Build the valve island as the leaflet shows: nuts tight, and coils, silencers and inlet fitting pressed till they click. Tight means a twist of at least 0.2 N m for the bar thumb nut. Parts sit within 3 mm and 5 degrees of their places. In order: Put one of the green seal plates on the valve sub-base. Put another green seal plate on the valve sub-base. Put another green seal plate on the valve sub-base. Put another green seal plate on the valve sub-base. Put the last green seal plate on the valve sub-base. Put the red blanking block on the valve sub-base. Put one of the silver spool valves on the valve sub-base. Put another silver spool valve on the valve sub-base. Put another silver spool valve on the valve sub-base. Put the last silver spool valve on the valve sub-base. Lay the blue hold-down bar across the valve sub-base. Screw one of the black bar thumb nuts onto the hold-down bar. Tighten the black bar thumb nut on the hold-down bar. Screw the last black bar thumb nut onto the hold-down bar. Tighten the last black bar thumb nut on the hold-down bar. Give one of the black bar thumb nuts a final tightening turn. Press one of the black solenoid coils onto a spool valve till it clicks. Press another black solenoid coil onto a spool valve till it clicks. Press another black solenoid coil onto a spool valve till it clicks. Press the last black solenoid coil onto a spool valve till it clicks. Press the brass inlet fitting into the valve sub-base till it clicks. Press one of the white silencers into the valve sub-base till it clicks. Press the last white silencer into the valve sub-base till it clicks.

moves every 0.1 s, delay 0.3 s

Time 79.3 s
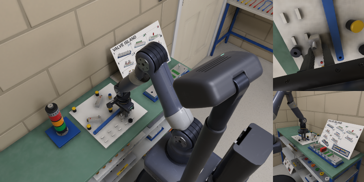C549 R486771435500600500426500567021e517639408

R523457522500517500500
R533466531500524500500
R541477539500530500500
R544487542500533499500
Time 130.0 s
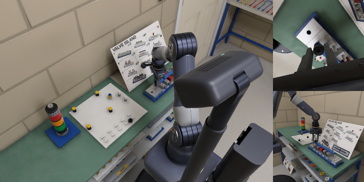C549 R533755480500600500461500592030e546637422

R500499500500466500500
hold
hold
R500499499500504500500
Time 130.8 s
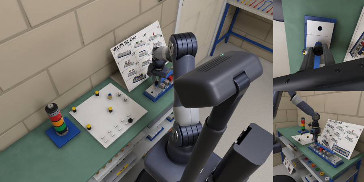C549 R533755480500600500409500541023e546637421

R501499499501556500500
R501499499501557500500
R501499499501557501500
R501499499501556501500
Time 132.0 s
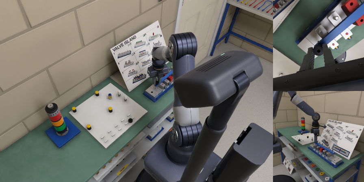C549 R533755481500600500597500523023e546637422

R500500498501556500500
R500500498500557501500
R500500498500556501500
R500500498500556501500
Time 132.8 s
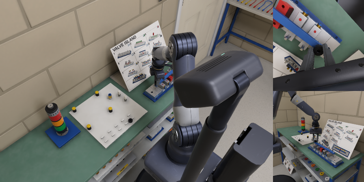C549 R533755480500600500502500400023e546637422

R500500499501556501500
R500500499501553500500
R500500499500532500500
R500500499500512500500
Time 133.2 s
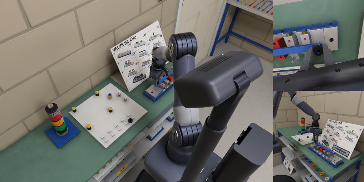C549 R533755480500600500433500426023e546637422

hold
hold
R500500499500500500510
R500500499500500500507
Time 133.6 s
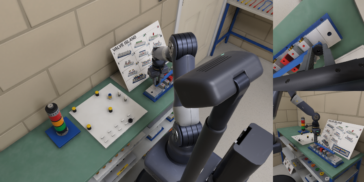C549 R533755480500600500410500457023e546637422

R500499500
hold
R500499500501496500500
R500500500500477500500
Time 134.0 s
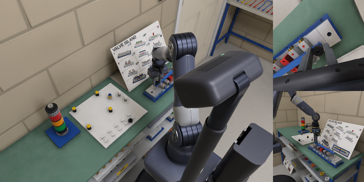C549 R533755480500600500410500457030e546637422

R501500499500456500500
R501500500500446500500
R500499500500444500500
R500499500499443500500
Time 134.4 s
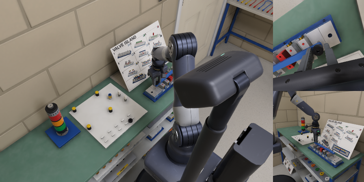C549 R533755480500600500422500437030e546637422

R500499499500444500500
R501500499500444500500
R500500499500443499500
R500500500500444499500
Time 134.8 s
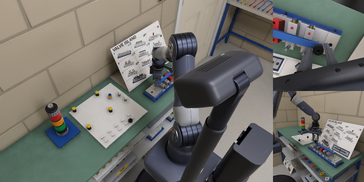C549 R533755480500600500505500400030e547637422

R500499500500444500500
R501499499499443500500
R501499499499444500500
R500500500500444500500
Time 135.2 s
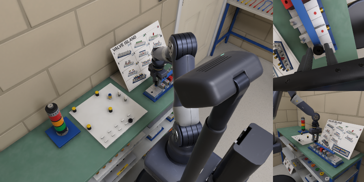C549 R533756480500600500572500430030e546637422

R500500500500444500500
R500500499500444499500
R500499499500443499500
R500499500500444500500
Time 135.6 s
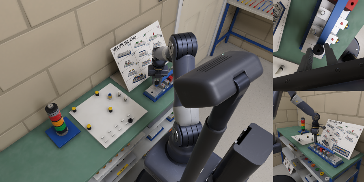C549 R533755480500600500600500507030e547637422

R501499500500444500500
R501500500500444500500
R500500499500444499500
R500500499500443499500
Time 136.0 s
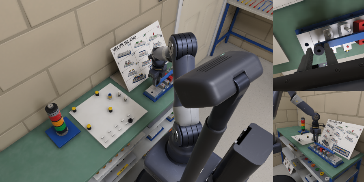C549 R533755480500600500552500585030e547637422

R500499499499443499500
R501499500499443500500
R501500500500444500500
R501500500500443500500
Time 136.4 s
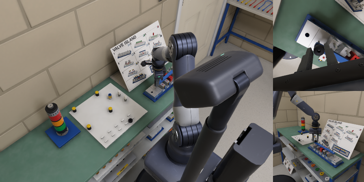C549 R533755480500600500481500598030e546637422

R500499499500447500470
R500499499500467500500
R500500500500489500500
hold
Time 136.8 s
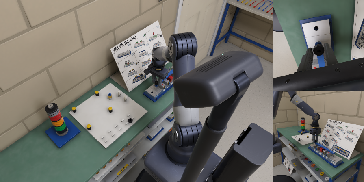C549 R533755480500600500410500543029e546637422

R500500500500504500500
R500500500500524500500
R500500500500545500500
R501500500501555500500
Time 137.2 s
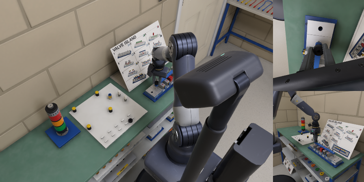C549 R533755480500600500407500536023e546637422

R501500500501555500500
R501500499500556500500
R501500499501557501500
R501500499501557501500
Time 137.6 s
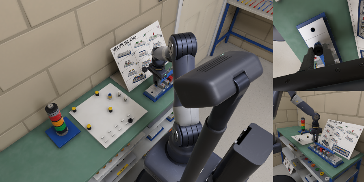C549 R533755480500600500446500584023e546637422

R501500499500557500500
R501500499500557500500
R501500499500557500500
R501500498500557500500
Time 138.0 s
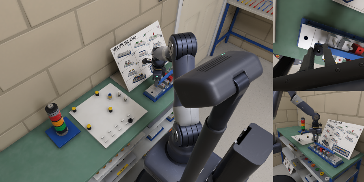C549 R533755480500600500537500593023e546637422

R501500498501557500500
R501500498501557500500
R501500498500556501500
R500500498500556501500
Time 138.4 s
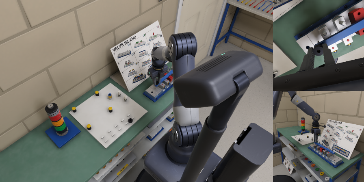C549 R533755481500600500590500543023e546637422

R500500498500556500500
R500500498500555500500
R500500498500557501500
R500500498501557501500
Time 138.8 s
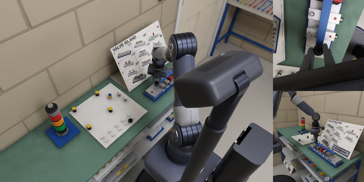C549 R533756481500600500588500452023e546637422

R500500498501557500500
R499500498500557500500
R499500499500555501500
R499500499501556501500
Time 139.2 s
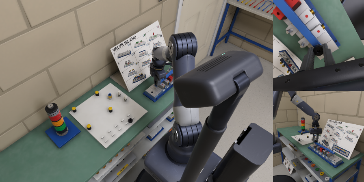C549 R533756480500600500531500405023e546637422

R499500499501557501500
R499500499501556500500
R500500499501553500500
R500500499501533500500
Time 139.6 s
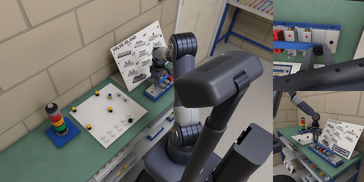C549 R533756480500600500451500413023e546637422

hold
R500500500500502500500
hold
hold
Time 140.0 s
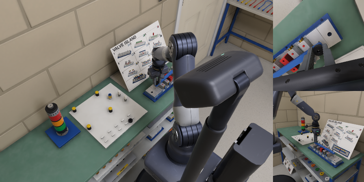C549 R533756480500600500410500457023e546637422

R500500500500500500510
R500500500500500500507
hold
hold
R500500499500496500500
